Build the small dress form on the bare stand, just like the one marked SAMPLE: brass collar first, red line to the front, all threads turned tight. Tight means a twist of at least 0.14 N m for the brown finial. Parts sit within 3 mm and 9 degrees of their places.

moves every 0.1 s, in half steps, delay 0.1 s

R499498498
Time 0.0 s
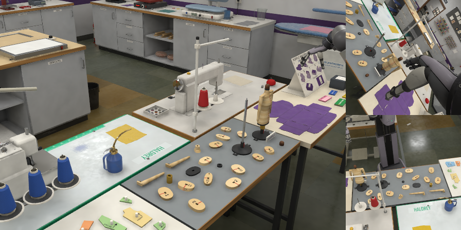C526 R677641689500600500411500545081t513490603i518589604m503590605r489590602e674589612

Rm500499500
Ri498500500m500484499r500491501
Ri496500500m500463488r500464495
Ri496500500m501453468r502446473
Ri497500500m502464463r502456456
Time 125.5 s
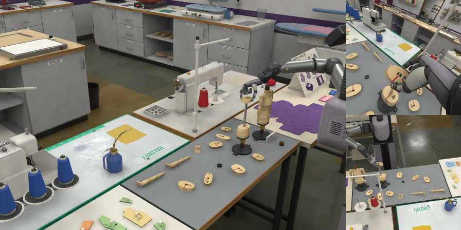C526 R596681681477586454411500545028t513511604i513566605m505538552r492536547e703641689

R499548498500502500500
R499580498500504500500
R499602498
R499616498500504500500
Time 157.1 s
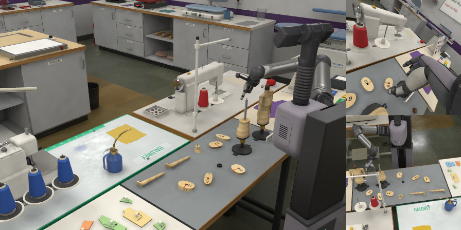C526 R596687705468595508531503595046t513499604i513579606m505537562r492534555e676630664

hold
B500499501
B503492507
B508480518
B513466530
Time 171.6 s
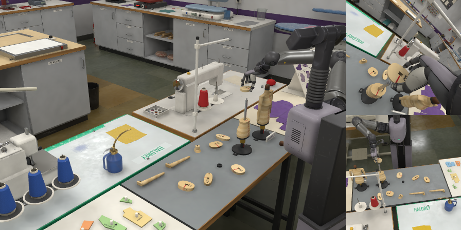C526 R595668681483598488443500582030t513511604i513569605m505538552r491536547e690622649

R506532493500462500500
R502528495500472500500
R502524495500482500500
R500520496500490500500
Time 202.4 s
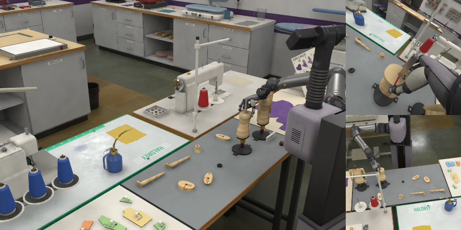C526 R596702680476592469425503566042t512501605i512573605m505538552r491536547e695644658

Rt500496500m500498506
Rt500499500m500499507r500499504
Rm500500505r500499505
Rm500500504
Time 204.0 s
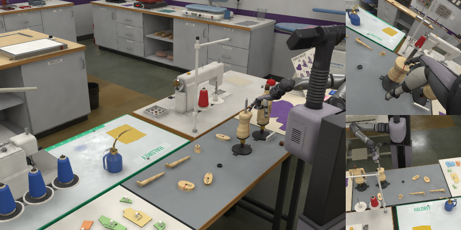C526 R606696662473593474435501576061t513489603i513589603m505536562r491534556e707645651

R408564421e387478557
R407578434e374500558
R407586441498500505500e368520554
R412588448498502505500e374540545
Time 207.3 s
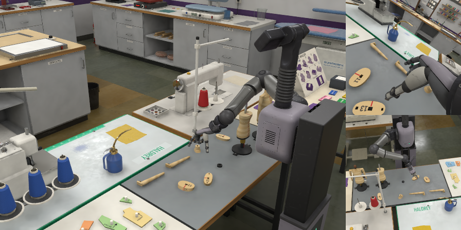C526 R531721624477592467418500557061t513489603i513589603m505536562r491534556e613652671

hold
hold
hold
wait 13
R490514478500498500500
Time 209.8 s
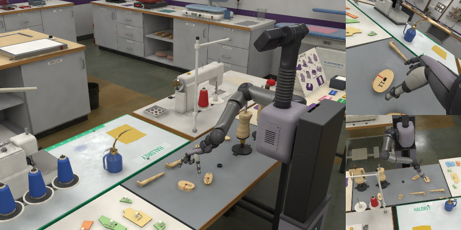C526 R519740601481591464412500547061t513489603i513589603m505536562r491534556e589668660

R487542466
R494530483
R497520493
hold
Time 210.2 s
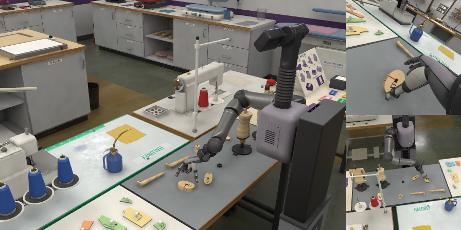C526 R517746597481591463411500546061t513489603i513589603m505536562r491534556e586673657

hold
hold
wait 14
R502516499
R500534500
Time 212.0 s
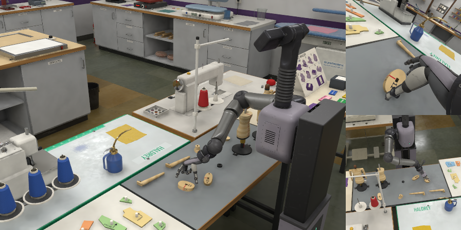C526 R517747597481591463411500546061t513489603i513589603m505536562r491534556e586673657

R500544500500502500500
R499542498t500509501i500492502
R501530497i500489502
R502520499t500508501
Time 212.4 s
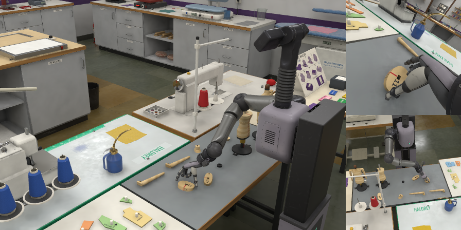C526 R517752597480591463412500547058t513491604i513587604m505536562r491534556e586677656

hold
Rt499513502i500486502m500500499r500500498
Rt499522502i500478502m500500497
Rt500526501i501475501r500500497
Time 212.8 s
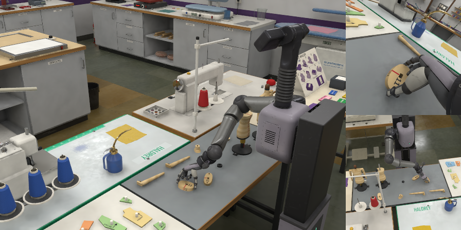C526 R517754597480591463412500547052t514495604i513583605m505536562r491534555e586678656

Rt499526501i501475501m500500497
Rm500500497r500500498
Rr500500498
Rm500500497r500500498
hold
Rm500500498r500500498
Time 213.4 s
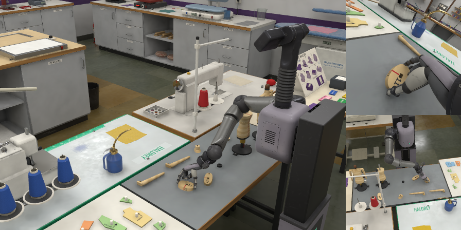C526 R517754597480591463412500547050t514496604i513582605m505536555r491534551e586678656

R500498500500498500500
R505480507500494500500m500501498r500501498e509484514
R511456517502488499500e518464525
R524432536502476499500e533426543
R537416552504464499500m500501499r500501499e547398551
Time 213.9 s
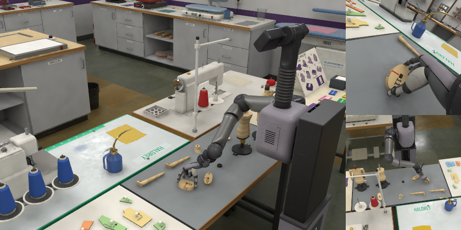C526 R518751599482591462410500543051t512496604i513582605m505537553r491535548e588674659

R549412567504456499500
R557412577504452499500
R565410582502450499500
R571408587500450500500
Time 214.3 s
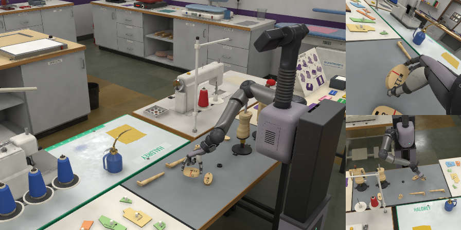C526 R525739608490592462403500525051t512496604i513582605m505538553r491536548e596659665

R576406589497454499500
R578404588496458500500t502525500r500501499
R580404588496460500500
R582402587496462500500
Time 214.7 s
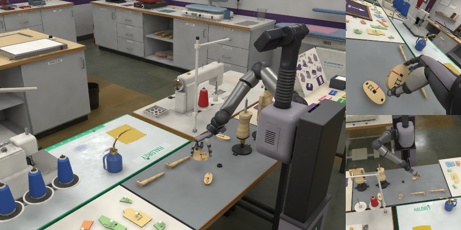C526 R537726621500592460400499500051t512496604i513582605m505538552r491536547e608636666

R582402587497462497500
R582402587497464497500e555406447
R581400585499464496500
R581400585499464498500
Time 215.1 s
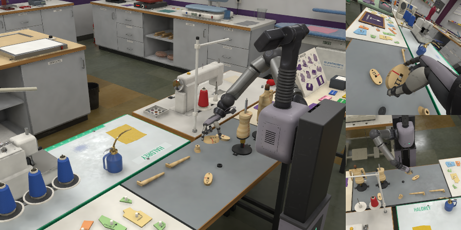C526 R549711635507591458402499480051t513497604i513582605m505538552r491537547e618618659

R580398581501464497500
R581396581501464497500
R581396581501466497500
R583398580501466497500
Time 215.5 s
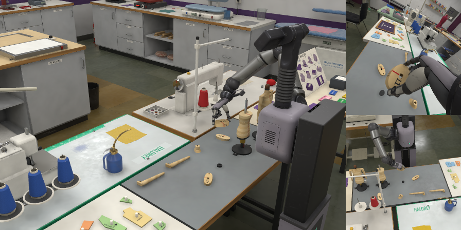C526 R562695648515591460408498462051t513497604i513582605m505538552r491537547e627610653

R587406583501466497500
R590416586501464497500
R596432590501462497500e524510506
R599448593501462497500e516518515
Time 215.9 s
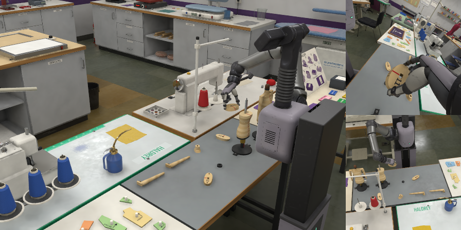C526 R575680661522591464416499445051t513497604i513582605m505538552r491537547e635608651

R594468586501466497500e510522522
R582484576501470497500t502525501
R562498556501476497500
R542506538499484498500
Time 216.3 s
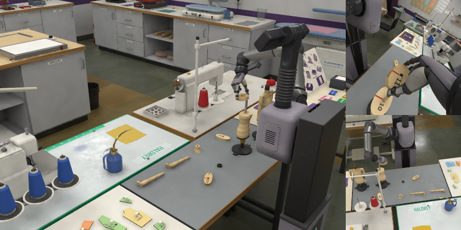C526 R592674676529591470429499429051t513496604i513582605m505538552r491537547e638612654

R525508521
R512508510
R506506504502498499500
R502504499502498499500
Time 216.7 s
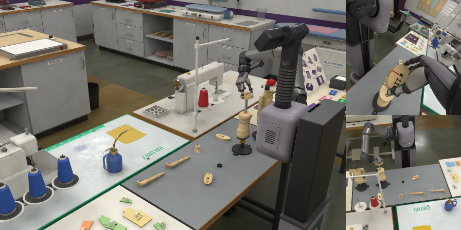C526 R596675680531591471433499426051t513496604i513582605m505538552r491537547e638614656

hold
hold
hold
hold
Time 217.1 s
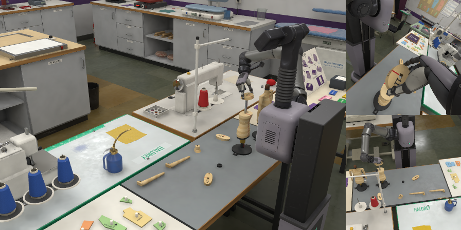C526 R596676680531591472433500425051t513496604i513582605m505538552r491537547e638614656

R499502496
R500506496
R500510496
R500514496
R499514496
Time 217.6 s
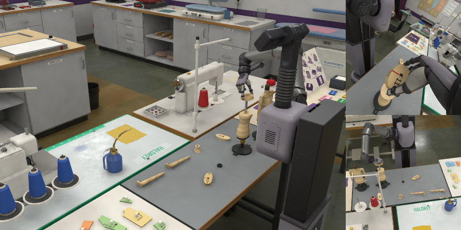C526 R596677679531591472433500425051t513496604i513582605m505538552r491537547e638614656

R499514496
R499514498
R499514498
R499512498
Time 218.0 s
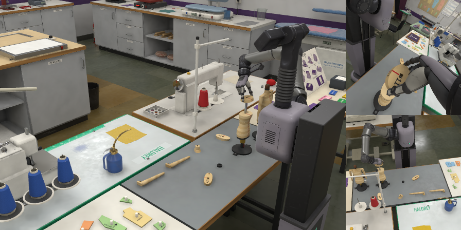C526 R596680679531591472433500425051t513496604i513582605m505538552r491537547e638614656

hold
R499502498503500501500
hold
hold
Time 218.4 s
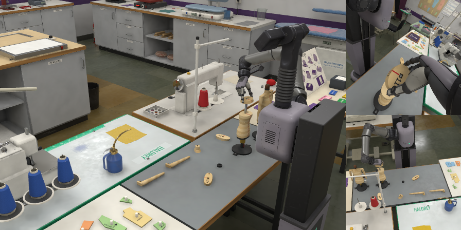C526 R596681679531591472433500425051t513496604i513582605m505538552r491537547e638615657

R499498496500500500500
R499500496
R499518496
R499542498
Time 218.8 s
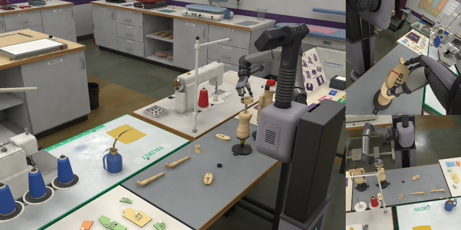C526 R596681679531591472433500425051t513496604i513582605m505538552r491537547e638615657

R499566498
R499582498
R499578498
R499564498t500522501i500479501
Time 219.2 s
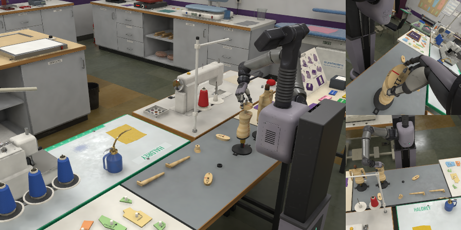C526 R596693679531591472433500425051t513496604i513582605m505538552r491537547e637619660

R499542498t500509501i500491501
Rt500499500i500501500
R499510498t500498500i500502500
Rt500497500i500503500
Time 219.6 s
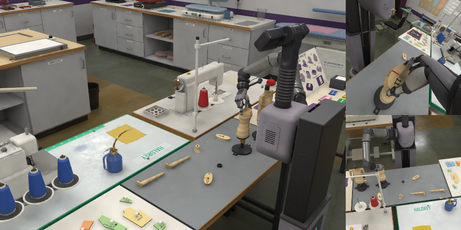C526 R596698679531591472433500425054t513494604i513584605m505538552r491537547e636621662

Rt500497500i500503500
Rt500496499i500504499m500499504r500499503
Rm500498506r500498505
Rm500498506r500498506
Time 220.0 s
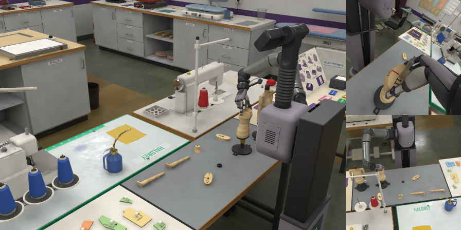C526 R596698679531591472433500425060t513490603i513588604m505537556r491535549e636622662

Rm500500505r500499505
Rt499500500m500501504r500499504
R499496498
R493488505501506502500m500500502
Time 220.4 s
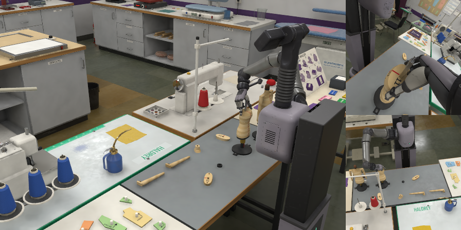C526 R596698679531591472433500425061t513489603i513589604m505537561r491534555e636622662

R486476514501514502500
R479472523504526505500
R478476527506536504500
R478484527507544506500
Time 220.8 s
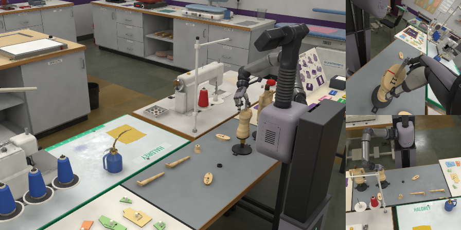C526 R594696682527592471427500431061t512489603i513589604m505536562r491534555e636621662

R481490529507550506500
R482496526509552507500
R482500526508552505500
R482502526508552505500
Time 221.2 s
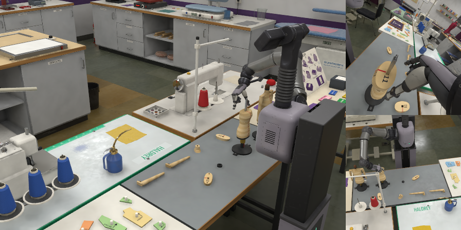C526 R591694686516594469412499453061t512489603i513589604m505536562r491534555e640620661

R480502527508552505500
R480504527508552505500e516488485
R480504527508552504500t500502501i500498501
R479504525510552503500t500511501i500489501
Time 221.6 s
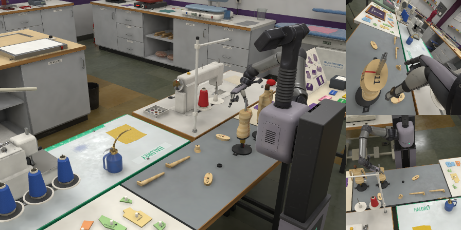C526 R587695691505595470402498479061t512489603i513589604m505536562r491534555e644619659

R479504525509552501500t500512501i500489501
R479506525509552501500i500494501
R479508525509552501500t500499500i500498501
R478510526509552501500t500503500i500490501m500500499r500500499
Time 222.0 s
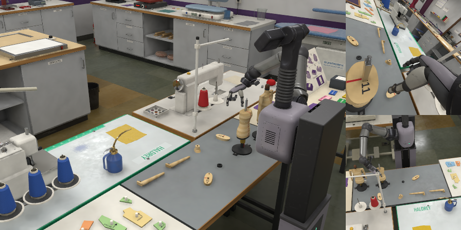C526 R584696695496596474400498507043t513502605i513579605m505536562r491534555e645617656

R478510526509552501500t500501499i500498499m500500501r500500501
R478512526508552499500t500506500i500496500m500500499r500501500
R478512526510550498500t500496499i500504499m500500501r500500501
R477514524509550496500t500499500
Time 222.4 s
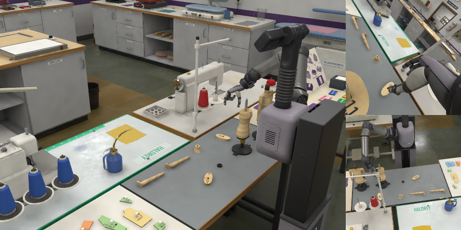C526 R580698700490597480406497535039t513503605i513574606m505536562r491534555e644614655

R478516521511550496500
R478518521509552496500
R480520520511552496500i500501500
R480522520509552495500
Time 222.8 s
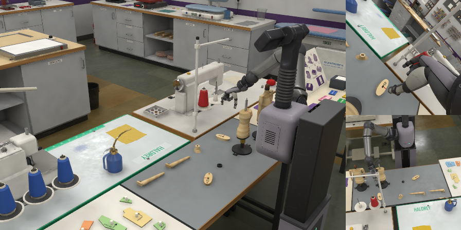C526 R577701705487599489421497561042t513502605i513577605m505536563r491534556e639612653

R480524520509552495500
R482526520509552495500
R483528517508552493500
R485532516508552493500
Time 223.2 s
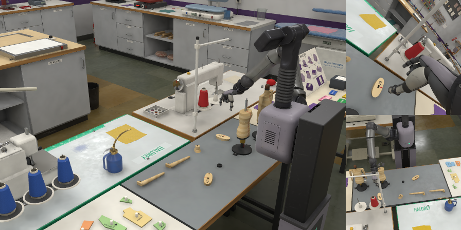C526 R574706708489599497441496581042t513502605i513577605m505536563r491534556e629610653

R486536514506550493500
R488540513506550493500e416512497
R492542512504552494500
R495546508504552494500
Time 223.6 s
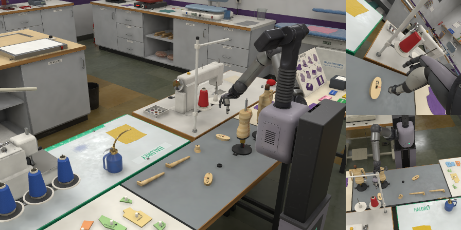C526 R572711711492600502463495593042t513502605i513577605m505536563r491534556e619611653

R496548506505552496500
R497550503505552496500
R499552503503552497500
R501556502500552496500
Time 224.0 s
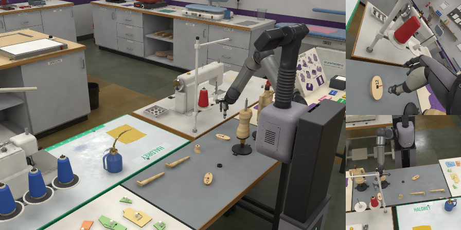C526 R572719712495600506490494599042t513502605i513577605m505536563r491534556e604615651

R500556500501552497500
R501558497503552497500
R503560497501552497500
R506562493500552496500
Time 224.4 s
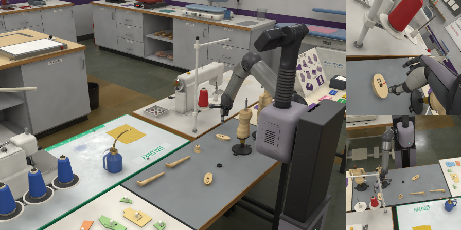C526 R572729713499600507522493597042t513502605i513577605m505536563r491534556e590625650

R508564493499552496500
R507564491499548496500
R505562492499542498500
R504554492501532497500
